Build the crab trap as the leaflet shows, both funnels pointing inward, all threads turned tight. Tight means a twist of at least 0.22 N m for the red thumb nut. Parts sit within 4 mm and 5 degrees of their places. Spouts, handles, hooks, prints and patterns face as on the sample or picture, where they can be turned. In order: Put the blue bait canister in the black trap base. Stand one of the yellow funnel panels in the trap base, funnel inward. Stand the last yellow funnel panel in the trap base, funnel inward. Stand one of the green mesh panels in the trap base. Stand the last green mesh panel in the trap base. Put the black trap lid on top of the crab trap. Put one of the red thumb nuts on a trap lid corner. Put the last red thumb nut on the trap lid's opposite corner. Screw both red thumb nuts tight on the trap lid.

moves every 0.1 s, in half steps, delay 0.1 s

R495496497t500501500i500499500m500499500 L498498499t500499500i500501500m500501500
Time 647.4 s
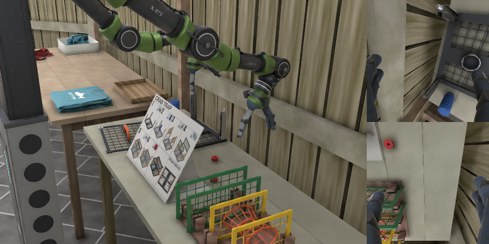C523 R565646580500600500586500552126t500425646i512574647m488574647e508560549 L524636690541588525425548455126t500575645i512426647m488426647e440573640

R497498494500496500500t500509500i500491500m500491500 L496498500500494500500t500491500i500509500m500509500
R499502486500488500500t500512500i500488500m500488500 L491500500499484502500t500488500i500512500m500512500
R508502470503474499500t500511500i500489500m500489500 L484502500498468503500t500489500i500511500m500511500
R516500454504456497500t500510499i500490499m500490499 L478506502494448506500t500489500i500511500m500511500
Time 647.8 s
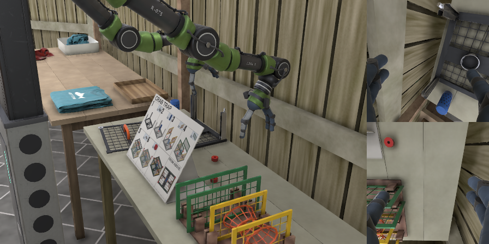C523 R565647578500600500582500557109t500436646i512562647m488562647e508561549 L523636691538588528428547448109t500564646i512438647m488438647e440573640

R530494439506436497500t500511500i500489500m500489500 L471510502492432507500t500489500i500511500m500511500
R539488426506422497500t500511500i500489500m500489500 L468512505489418508500t500489500i500511500m500511500
R545482420504412497500t500512500i500488500m500488500 L462514506489410508500t500489500i500511500m500511500
R545480420502406497500t500511500i500489500m500489500 L463514509487406507500t500500499i500500499m500500499
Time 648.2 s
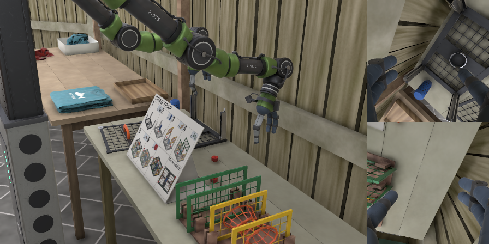C523 R572646567500600505552496585083t500449646i512549647m488549647e505568543 L518638692520591536457541420084t500551646i512450647m488450647e441572641

R540480424502410497500t500511500i500489500m500489500 L461514508486406504500t500490500i500508500m500508500
R530484430502416497500t500511500i500488500m500488500 L461514508487406502500t500497500i500504500m500504500
R512490441499426497500t500512500i500488500m500488500 L460516510487406499500t500495500i500505500m500505500
R489498457499434497500t500512500i500488500m500488500 L460516510485406498500t500488499i500510500m500510500
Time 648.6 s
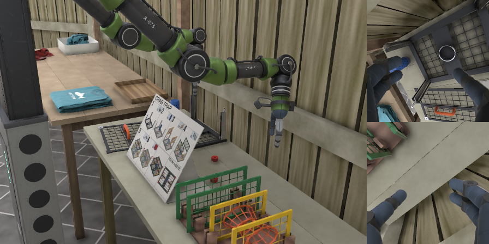C523 R578643555499600506503494600055t500463646i512535647m488535647e499575536 L512641694498594533506533406073t500546646i512455647m488455647e440572643

R463506475497436496500t500512500i500488500m500488500 L460516510487406495500t500476496i500518498m500518498
R441512490497428496500t500505499i500496499m500496499 L460516510488406493500t500502500i500499500m500499500
R430508493497424496500t500516495i500487497m500487497 L460516510489406491500
R433498488497424496500t500505499i500497499m500497499 L457514511489406491500
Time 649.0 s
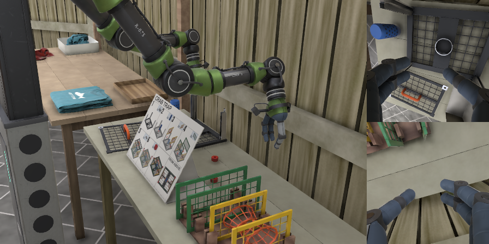C523 R571645552499600504463495593033t500475645i512525646m488525646e485586531 L505645695485597521557525422061t500539645i512461647m488461647e435575645

R448482474497426496500t500515495i500488497m500488497 L457514511490408490500
R470468456497424496500t500496502i500502501m500502501 L457514511492408489500
R489460441497424498500t500506499i500494499m500494499 L458514509494406485500
R503460437497428498500t500492503i500505502m500505502 L458512509496406486500
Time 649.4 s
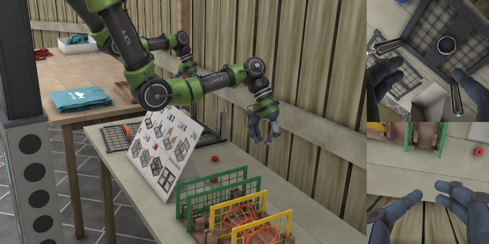C523 R564641546499600503426498567020t500482644i512519645m488519645e471593524 L498647697484598506591517463071t500545646i512457647m488457647e426581643

R508468445497440498500 L457510508499406486500
R507478458497456498500 L458508509501408487500
R504486472497474498500 L458508509501410487500
L461504508502416488500
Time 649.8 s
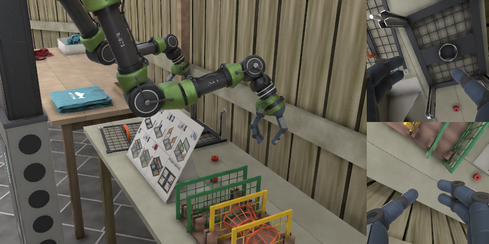C523 R566636538500600500409500542029t500477645i512522646m488522646e468594520 L491649699491600498598509517071t500545646i512457647m488457647e416588637

L467502507503432490500
L475500504504450493500
R498500499 L485500503503470495500
L493498501
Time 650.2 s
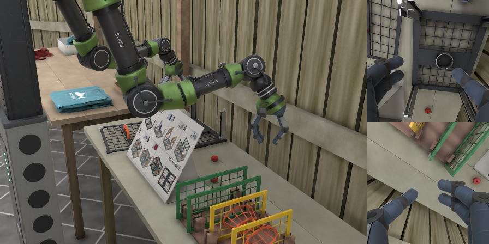C523 R566636537500600500409500541029t500476645i512523646m488523646e468594520 L487650700497600498587504549071t500545646i512457647m488457647e411591632

hold
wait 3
L497498498
R496498500 L495498497
hold
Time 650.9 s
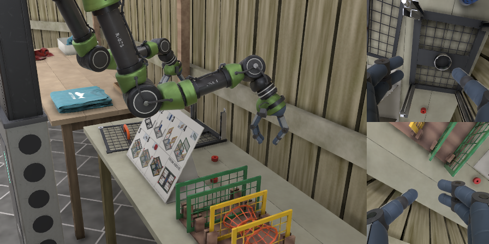C523 R566636537500600500409500541029t500476645i512523646m488523646e468594520 L486650700497600498586503551071t500545646i512457647m488457647e410591631

R497498498
R497498498
hold
hold
R498498499 B501501500
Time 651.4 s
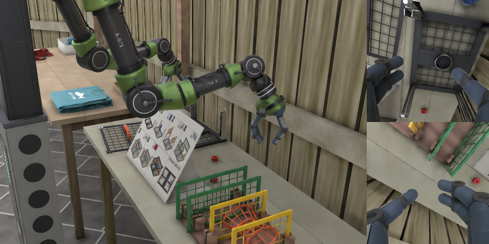C523 R565636537500600500409500541029t500476645i512523646m488523646e467594520 L486650700497600498586503551071t500545646i512457647m488457647e410591631

B507506500
L498498499 B517515500
B529525500
B538533500
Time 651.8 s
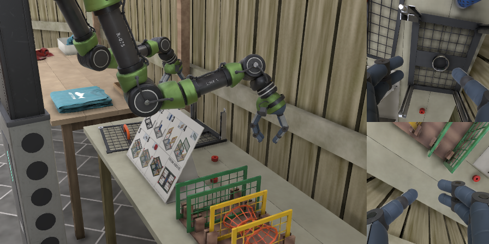C523 R568636543500600501409500541029t500476645i512523646m488523646e470594528 L488648706497600499586503551071t500545646i512457647m488457647e413591640

B544538500
B545539500
B543537499
B537532499
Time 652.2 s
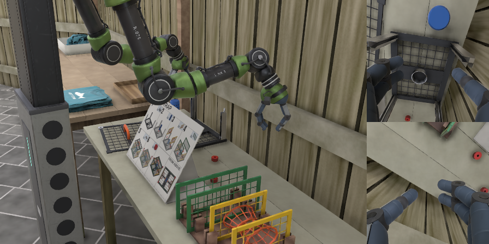C523 R576636570500600499409500541029t500476645i512523646m488523646e478594551 L497650733497600497586504551071t500545646i512457647m488457647e421591663

B528524500
B516514500
L497492489
hold
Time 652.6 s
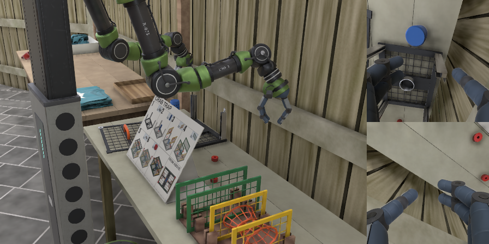C523 R579636579500600499409500541029t500476645i512523646m488523646e480594561 L500650742497600498586504551071t500545646i512457647m488457647e423592672

hold
hold
hold
hold
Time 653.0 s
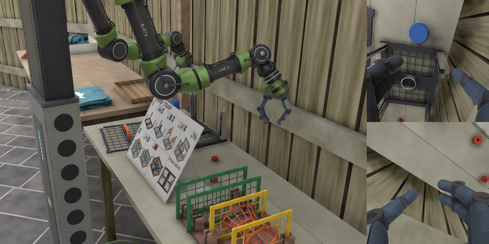C523 R579636577500600500409500541029t500476645i512523646m488523646e481594561 L500649740497600498586503551071t500545646i512457647m488457647e424591672

hold
hold
hold
hold
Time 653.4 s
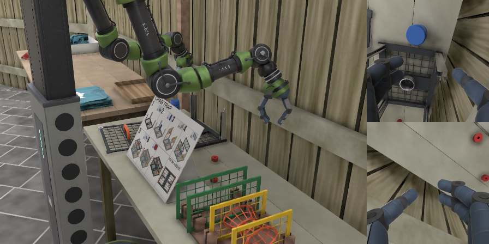C523 R579636579500600500409500541029t500476645i512523646m488523646e481594561 L500650741497600498586503551071t500545646i512457647m488457647e424591673

hold
hold
L488506505
L472514510
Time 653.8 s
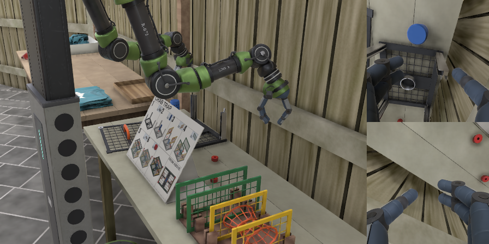C523 R579636578500600500409500541029t500476645i512523646m488523646e481594561 L500650741497600498586503551071t500545646i512457647m488457647e424591673

L450536516
L437558520
L443580516
L457586511500498500500
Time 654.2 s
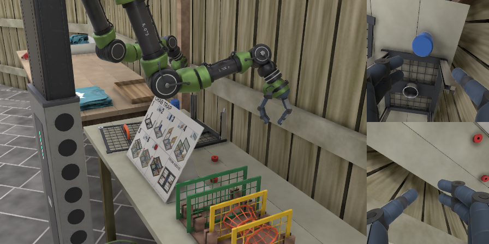C523 R579636578500600500409500541029t500476645i512523646m488523646e481594561 L491658744497600498586503551071t500545646i512457647m488457647e420593672

L477574504
L491556500
L496532498
hold
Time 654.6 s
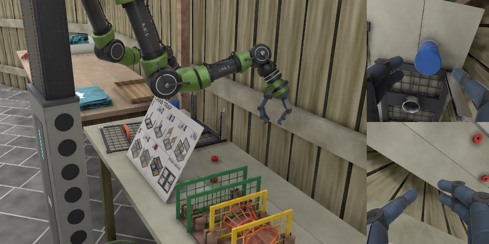C523 R579636578500600500409500541029t500476645i512523646m488523646e481594561 L488669745497600498586504551071t500545646i512457647m488457647e420592673

hold
L498498499
hold
L500500500t500496500i500504500m500504500
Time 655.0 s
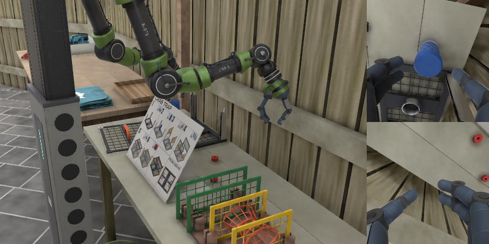C523 R579636578500600500409500541029t500476645i512523646m488523646e481594561 L488670745497600498586503551071t500545646i512457647m488457647e420592673

L498508499t500495500i500505500m500505500
L498520499t500495500i500505500m500505500
L496538498t500495500i500505500m500505500
L498552499t500495500i500505500m500505500
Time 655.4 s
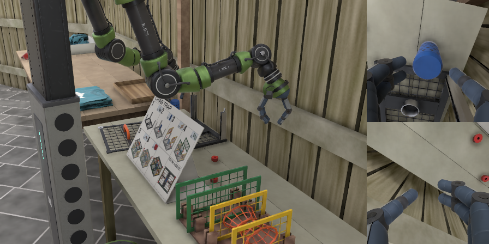C523 R579636578500600500409500541029t500476645i512523646m488523646e481594561 L488673745497600498586504551061t500539646i512462647m488462647e421592674

L496550498t500495500i500505500m500505500
L498538499503500499500t500495500i500505500m500505500
L498522499t500495500i500505500m500505500
Lt500495500i500505500m500505500
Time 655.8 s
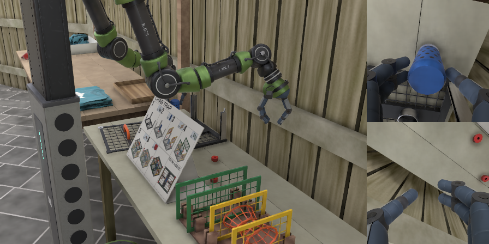C523 R579636578500600500409500541029t500476645i512523646m488523646e481594561 L488681745497600499586503551049t500534646i512467647m488467647e422591676

Lt500495500i500505500m500505500
Lt500495500i500505500m500505500
Lt500499500i500501500m500501500
Lt500491498i500506499m500506499
Lt500484495i500512497m500512497
Lt500479493i500515496m500516496
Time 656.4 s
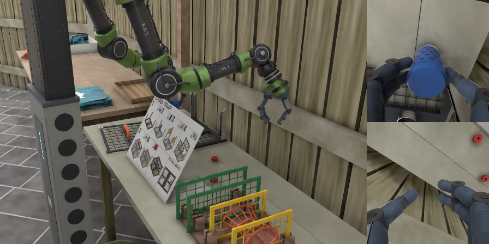C523 R579636578500600500409500541029t500476645i512523646m488523646e481594561 L488681745497600499586503551042t500530645i512471647m488471647e422591676

Li500515496
L499496497i500516496m500517496
L499486497
L499470497500502500500
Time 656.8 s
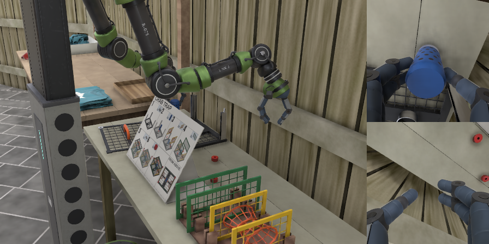C523 R579636578500600500409500541029t500476645i512523646m488523646e481594561 L488681745497600499586503551041t500529645i512471647m488471647e422591675

L501448498500510500500
L504430493500522500500
L511420476500540500500
L519420453500558500500
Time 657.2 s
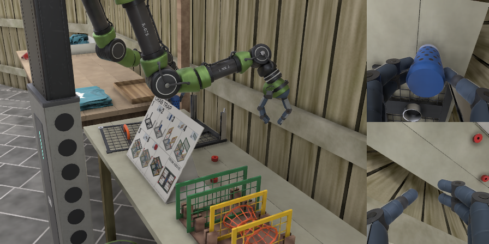C523 R579636578500600500409500541029t500476645i512523646m488523646e481594561 L489671743497600499591503542041t500529645i512472647m488470647e420592673

L529428427500576500500
L536438406499588502500
L537450392499594502500m500519494
L538458386497596501500
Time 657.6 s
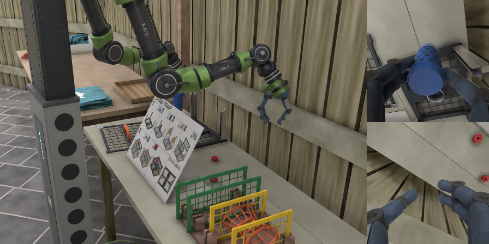C523 R579636578500600500409500541029t500476645i512523646m488523646e481594561 L494661729496600501600504495040t500529645i512473647m488470647e418594668

L535468382498596499500
L535476380498596499500
L535486380498594499500
L536496385497590501500
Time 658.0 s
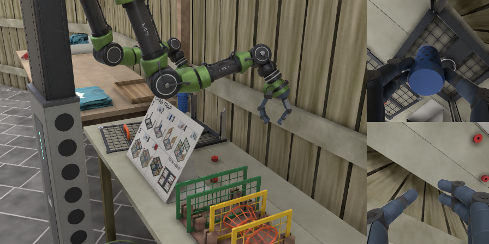C523 R579636578500600500409500541029t500476645i512523646m488523646e481594561 L501656709497600503581504442040t500529645i512473647m488470647e420594664

L531510403497580501500
L524524424497566501500
L513542452498546499500
L507552474498528499500
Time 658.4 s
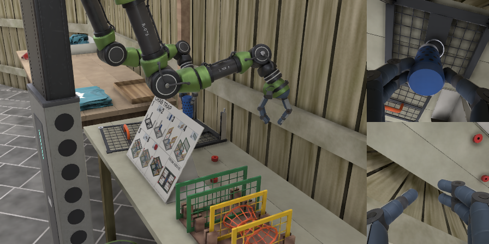C523 R579636578500600500409500541029t500476645i512523646m488523646e481594561 L506660695498600503550504414040t500529645i512473647m488470647e424593664

L500550491
L499542497
L496524498
hold
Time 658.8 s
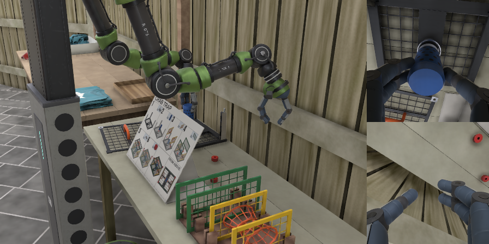C523 R579636578500600500409500541029t500476645i512523646m488523646e481594561 L506669694499600503545503411040t500529645i512473647m488470647e426593665

hold
hold
L498508499
L498520499
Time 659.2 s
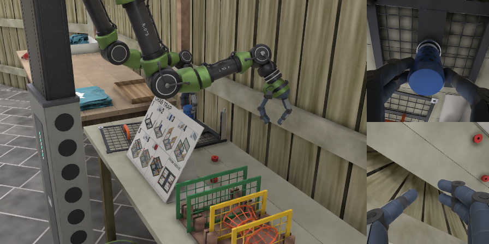C523 R579636578500600500409500541029t500476645i512523646m488523646e481594561 L506669694499600503546503411040t500529645i512473647m488470647e426593665

L498532499
L499536497
L499532497
L498524499
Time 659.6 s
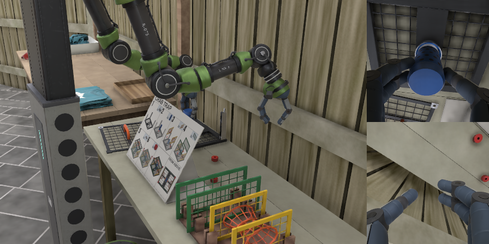C523 R579636578500600500409500541029t500476645i512523646m488523646e481594561 L506676694498600503546503411040t500529645i512473647m488470647e428592666

R496498498 L498512499501502498500
hold
hold
hold
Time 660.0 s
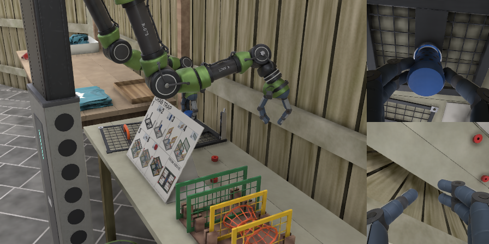C523 R579636578500600500409500541029t500476645i512523646m488523646e481594561 L507676694500600503545503411040t500528645i512473646m488470646e429591666

hold
Lt500491498i500507498m500510498
Lt500500501i500501500m500500501
Lt500501500i500499500m500499500
Lt500503500i500498500m500498500
Lt500503500i500496500m500497500
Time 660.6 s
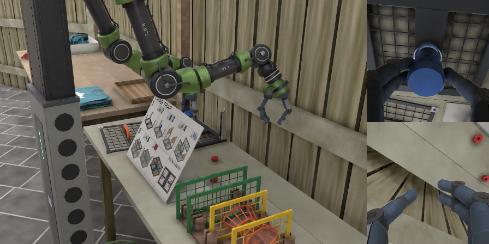C523 R579636578500600500409500541029t500476645i512523646m488523646e481594561 L507677694499600503545503411045t500531645i512471647m488468647e429592666

Lt500507500i500492500m500494500
Li500491500m500496500
Li500494500
L497496501t500503501m500498500
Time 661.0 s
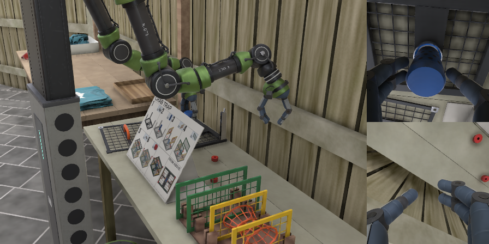C523 R579636578500600500409500541029t500476645i512523646m488523646e481594561 L506677694499600503545503411057t500537645i512463647m488463647e428592666

R494500490 L497486501t500511501i500491500m500490500
R488500477 L497470501t500511500i500490500m500489500
R474502451500506500500 L498442499500496500500t500509500
R463504427501512503500 L498416499500492500500
